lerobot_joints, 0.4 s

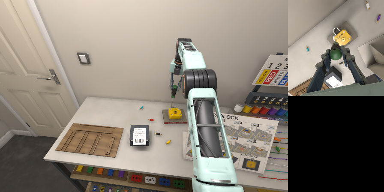R joints -5 62 -7 33 7 83 20, 724 33 269, 4 1 -100, -32 -95 -2, 31. Torso joints 447. Base. Camera 5 146 774, 77 10 -63, 13 -99 0
{"j1.pos": -4.7, "j2.pos": 61.6, "j3.pos": -7.4, "j4.pos": 33.1, "j5.pos": 6.9, "j6.pos": 83.3, "j7.pos": 19.5, "grip.pos": 22, "t1.pos": 446.8, "forward.pos": 0.0, "left.pos": 0.0, "turn_left.pos": 0.0}

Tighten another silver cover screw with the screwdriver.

{"j1.pos": -3.0, "j2.pos": 61.8, "j3.pos": -1.1, "j4.pos": 32.5, "j5.pos": 1.2, "j6.pos": 83.6, "j7.pos": -24.5, "grip.pos": 0, "t1.pos": 446.9, "forward.pos": 0.0, "left.pos": 0.2, "turn_left.pos": 0.0}
